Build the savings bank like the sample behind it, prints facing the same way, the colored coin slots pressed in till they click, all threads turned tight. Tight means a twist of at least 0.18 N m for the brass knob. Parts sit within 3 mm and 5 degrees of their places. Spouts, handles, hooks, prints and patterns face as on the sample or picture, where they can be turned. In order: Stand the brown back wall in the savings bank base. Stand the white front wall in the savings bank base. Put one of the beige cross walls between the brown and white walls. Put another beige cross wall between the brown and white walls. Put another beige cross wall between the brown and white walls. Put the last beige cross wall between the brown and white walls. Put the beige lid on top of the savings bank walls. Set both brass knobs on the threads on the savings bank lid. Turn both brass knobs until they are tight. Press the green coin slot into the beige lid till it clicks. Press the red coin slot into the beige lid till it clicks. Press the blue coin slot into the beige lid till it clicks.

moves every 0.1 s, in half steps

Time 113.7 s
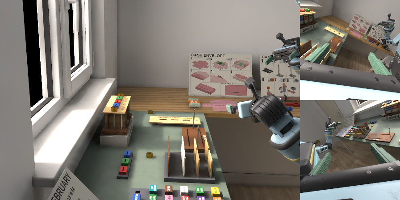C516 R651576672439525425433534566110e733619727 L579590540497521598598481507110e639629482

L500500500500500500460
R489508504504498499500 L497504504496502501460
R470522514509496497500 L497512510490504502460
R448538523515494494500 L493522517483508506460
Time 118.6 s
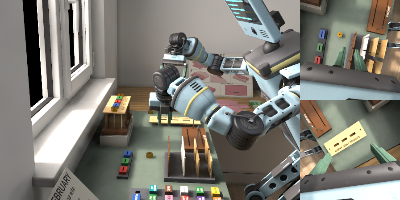C516 R529610705487593467407500537110e597597754 L513619569502590543600500494024e572603512

L506522499
L512546500
L518570499500498500500
L522582499
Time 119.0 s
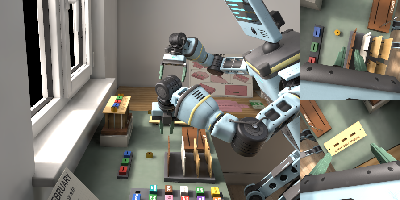C516 R529610705487593466407500537110e597597754 L516631569502591542600500495024e575607510

L518574499
L512558500
L506546499
L502540500
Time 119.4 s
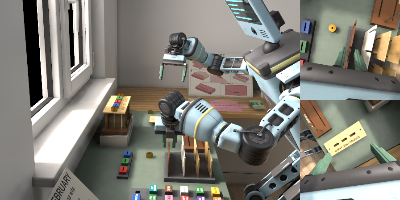C516 R529610705487593466407500537110e597597754 L518643568502591542600500495024e580613507

L500522500
hold
L500500500
L500500500500498498476
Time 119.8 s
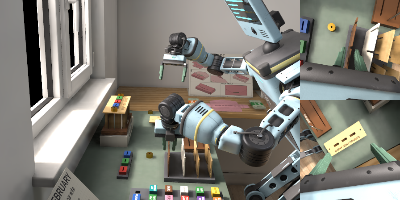C516 R529610705487593467407500537110e597597754 L518645569502591542600500495023e581614507

hold
L500500502502500500500
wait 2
L500502500500500500500
hold
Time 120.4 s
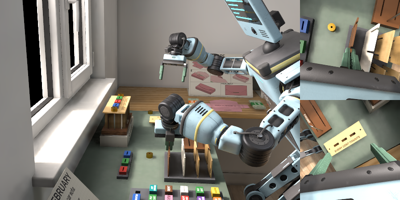C516 R529610705487593467407500537110e597597754 L518645569502590543600500496003e581614507

hold
L500480500
L500460502
L502456512
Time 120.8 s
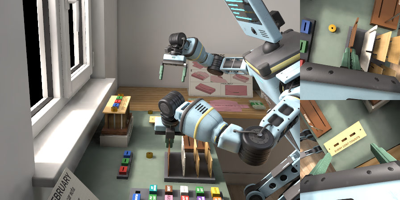C516 R529610705487593467407500537110e597597754 L518642569502590543600500496003e580613507

L505468531
L511480562
L515492589
L517500604
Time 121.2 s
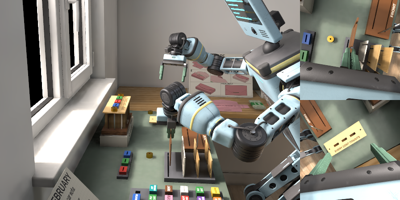C516 R529610705487593467407500537110e597597754 L520636581502590543600500495003e575613513

L517502606
L521504604
L523502605
L527502603
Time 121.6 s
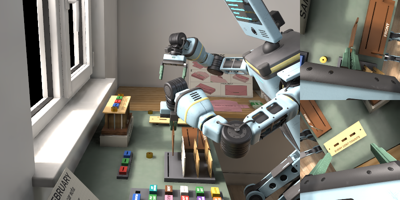C516 R529610705487593467407500537110e597597754 L525637604502590542600500495003e568615526

L532502600
L537502588
L543504579
L550504570
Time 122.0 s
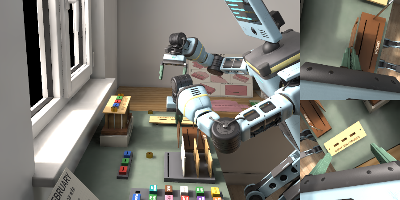C516 R529610705487593467407500537110e597597754 L532638624502591542600500495003e564617538

L556504561
L554502546502500500500
L544502531
L524502514
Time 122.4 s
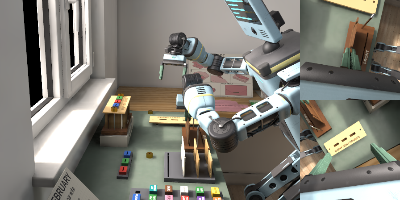C516 R529610705487593467407500537110e597597754 L543638635502590543600500496003e564620544

L508500503
hold
hold
L500506502496500499500
L500514502494500501500
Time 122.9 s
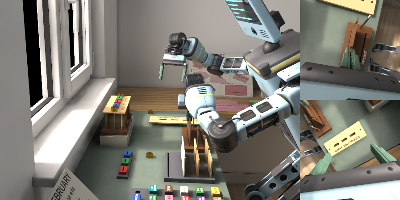C516 R529610705487593467407500537110e597597754 L544639635502591542600500496003e564620545

L500516502
L500514502498500500500
L500508502
L499504504
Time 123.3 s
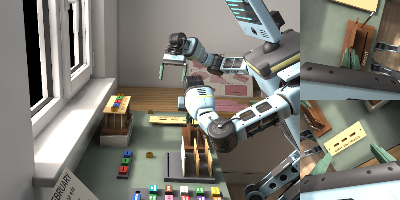C516 R529610705487593467407500537110e597597754 L544642636502592540600500495003e564620546

L499504504
L500506500504500501500
L500508498
L500510498504500501500
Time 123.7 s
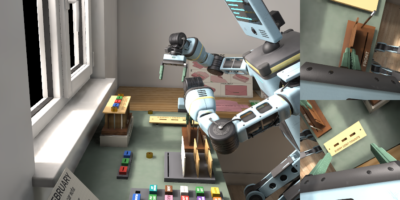C516 R529610705487593467407500537110e597597754 L544643636502591542600500495003e564622545

hold
hold
hold
L500506500500500498510
L500506500500500498508
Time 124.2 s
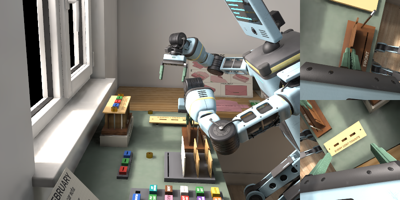C516 R529610705487593467407500537110e597597754 L544643636502591542600500495004e565622545

hold
hold
L502498498
L508494499
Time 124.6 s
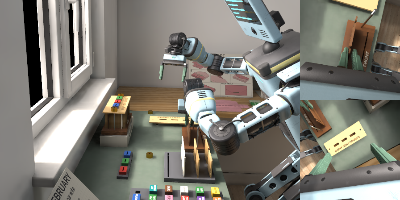C516 R529610705487593467407500537110e597597754 L545644636502591542600500495011e565622545

L514488498
L514472498
L508458499
L502454498
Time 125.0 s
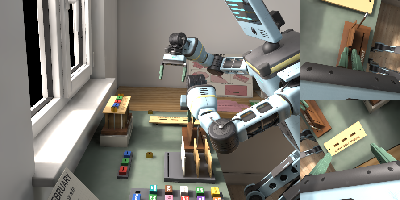C516 R529610705487593467407500537110e597597754 L547638636502590543600500495011e564620545

L499458490500500500500
L493466467
L485474439
L480482416e517496438
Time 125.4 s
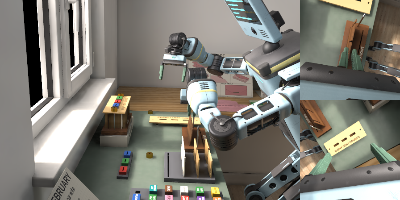C516 R529610706487593466407500537110e597597754 L546630628502590543600500496011e563616540

L478490404498500500500
L477496399
L477496399498500500513
L477500397
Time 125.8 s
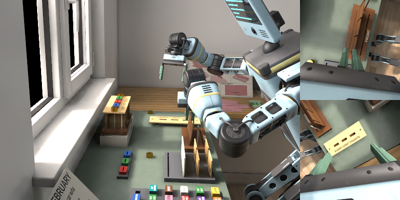C516 R529610705487593466407500537110e597597754 L541629607502591542600500496016e569615523

L477502397498500500500
L475506397
L475510399
L476516401498500500500
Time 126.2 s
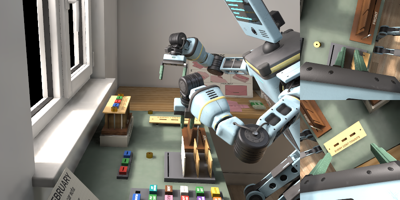C516 R529610705487593466407500537110e597597754 L536630585502591542600500496024e579613509

L479520408
L484524429
L489526454498502500500
L493518477
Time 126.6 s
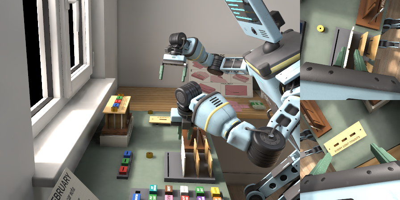C516 R529610705487593467407500537110e597597754 L532634569502591541600500495024e586612501

hold
hold
hold
L500512502
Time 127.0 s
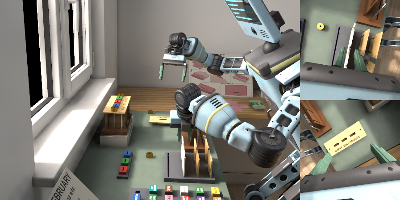C516 R529610705487593467407500537110e597597754 L532635568502591540600500495024e587612501

L500524502500498500500
L502532500
L500534500
L500532500
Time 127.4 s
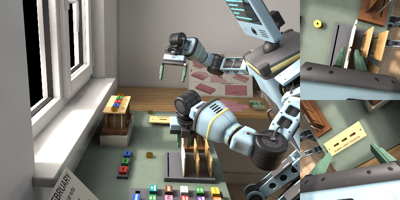C516 R529610705487593467407500537110e597597754 L532642568502591540600500496024e588614500

L500526502
L500516500
hold
hold
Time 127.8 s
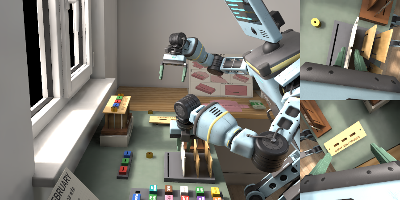C516 R529610705487593467407500537110e597597754 L532645568502592540600500496024e589615500

L500498500500500500476
hold
L500500500
hold
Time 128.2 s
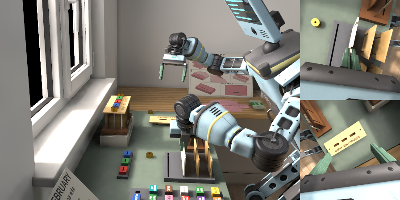C516 R529610705487593467407500537110e597597754 L532645568502591540600500496003e589615500

hold
hold
L502476502
L503448505
L508420515
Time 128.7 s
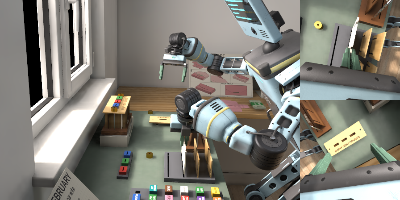C516 R529610705487593467407500537110e597597754 L532638569502591540600500496003e588613500

L514408530
L521410552
L528420569
L536438584500500500500e452472537
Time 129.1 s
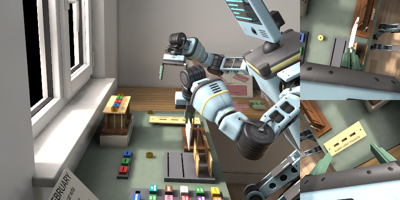C516 R529610705487593467407500537110e597597754 L537619581502592540600500496003e579608506

L539456591e454468540
L542472597e454482548
L542484601
L541494603
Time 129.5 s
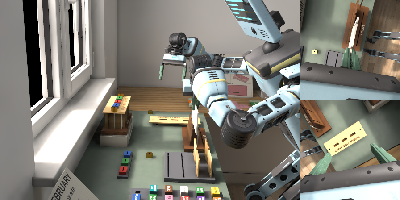C516 R529610705487593467407500537110e597597754 L546614603502592540600500496003e569604517

L544500602
L544512600
L540524597
L537544590502500500500
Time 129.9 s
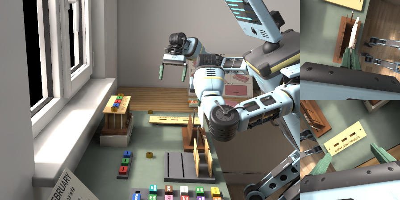C516 R529610705487593467407500537110e597597754 L555618624502592540600500496003e561605534

L531564577
L523578552
L512578528
L504568513
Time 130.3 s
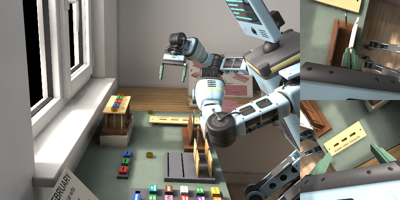C516 R529610705487593467407500537110e597597754 L560634634502592540600500496003e561614542

L499552504
L500530500
hold
hold
hold
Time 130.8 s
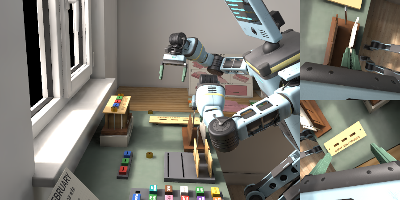C516 R529610705487593467407500537110e597597754 L560640635501592540600500496003e563618542

hold
L496504499498500500500
L496508501496502497500
L498510502
L500510502498500500500
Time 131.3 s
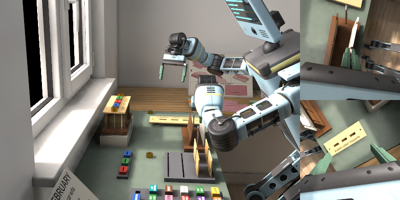C516 R529610706487593467407500537110e597597754 L559641635503592539600499495003e563618542

L500508502
L499504504
L499504504502500500500
L500506502504500501500
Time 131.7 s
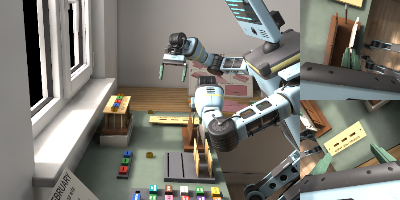C516 R529610705487593467407500537110e597597754 L559642635503592538600499495003e563618543

L500508498506500501500
L500510498
L500508498502500500500
hold
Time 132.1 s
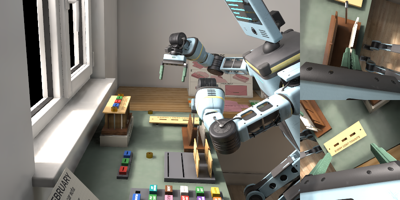C516 R529610706487593467407500537110e597597754 L559643635502591541600499495003e564620541

hold
hold
L498506500500500498510
L498506500500500498508
L500506498502500500500
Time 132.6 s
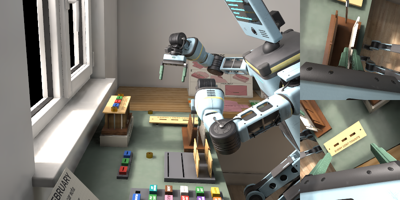C516 R529610705487593467407500537110e597597754 L559644635503591541600499495011e565620541

L500500500
L506496501
L514492500
L516482498
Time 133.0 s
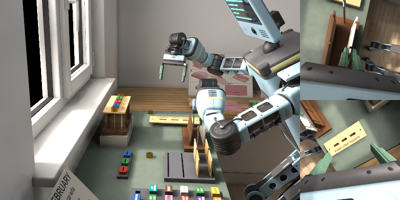C516 R529610705487593467407500537110e597597754 L561643635503591541600499495011e565620541

L510466499
L504456499
L501454496
L495460481498500500500
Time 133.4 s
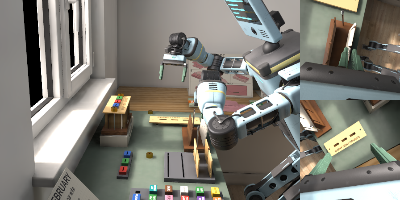C516 R529610706487593467407500537110e597597754 L562634634503591541600499495011e563616542

L488470460
L481480435
L476488416
L473492407498500502500
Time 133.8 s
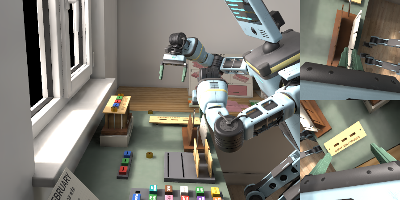C516 R529610705487593466407500537110e597597754 L557630619503591541600499496011e565613531

L472494405
L475498411498500500513
L478502420
L475506422
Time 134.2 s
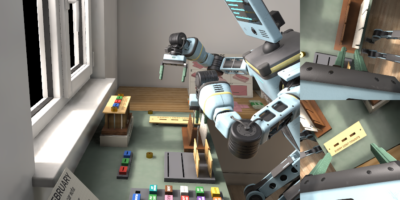C516 R529610705487593466407500537110e597597754 L552629600502592540600500495024e573611514

L472508413
L473514407
L474520405498500502500
L477526422
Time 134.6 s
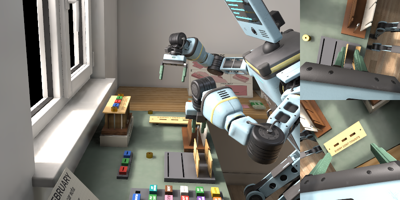C516 R529610705487593466407500537110e597597754 L546633580502592540600500496024e585608500

L484528447
L490522470
L496512489
hold
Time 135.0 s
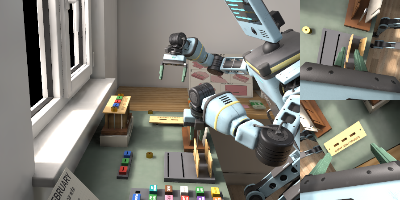C516 R529610705487593467407500537110e597597754 L544636574501592540600500496024e590608496

hold
hold
L502510500
L502522500
L500530500
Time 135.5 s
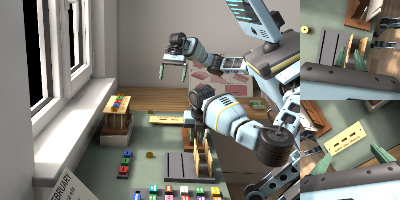C516 R529610705487593467407500537110e597597754 L545639575502592539600500496024e591609496

L500532500
L500530502
L500526500498500500500
L502516500
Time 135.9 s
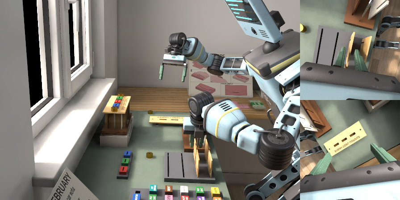C516 R529610705487593467407500537110e597597754 L545644575502592539600500496024e592611496

hold
hold
L498498500500500500476
hold
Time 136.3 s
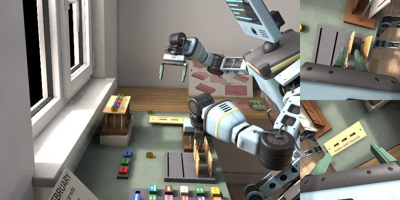C516 R529610705487593467407500537110e597597754 L545646575502592539600500496017e592611496

L500500502
hold
hold
hold
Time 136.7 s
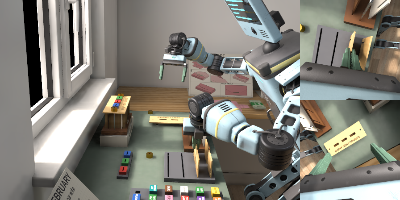C516 R529610705487593467407500537110e597597754 L545646575502592539600500496003e592611496

L500476500
L500452502500496500500
L501442508500484500500
L500442514500470500500e486474500
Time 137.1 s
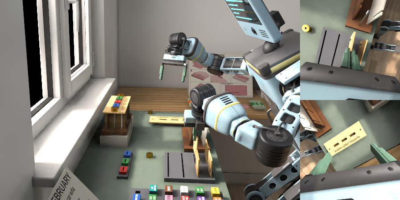C516 R529610705487593467407500537110e597597754 L545637576500592539600500501003e590609497

L501442520500464500500e484476502
L502442527500462500500
L505448537502462500500
L506452543502462500500
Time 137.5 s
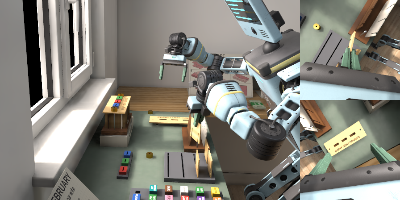C516 R529610705487593467407500537110e597597754 L545624583487592537595500532003e585605499

L507458550500462498500
L508466554500462498500
L508472556500462500500
L510478558500462500500
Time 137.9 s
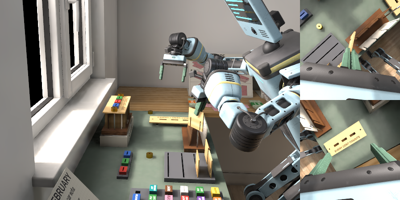C516 R529610705487593467407500537110e597597754 L547617595478592532582500557003e574603509

L510484558502462500500e450482561
L510488556502464500500e458464554
L510492554500468500500e460454551
L510496554500474500500e464458551
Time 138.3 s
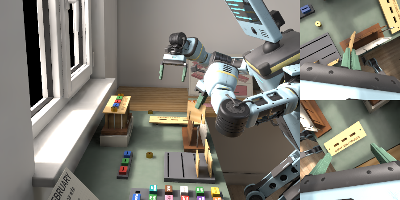C516 R529610705487593467407500537110e597597754 L549615607470592525565500576003e564596522

L510500554502470500500e467464558
L508500556502466500500e469454562
L510504558500464498500e470444566
L513504561500462498500e475434575
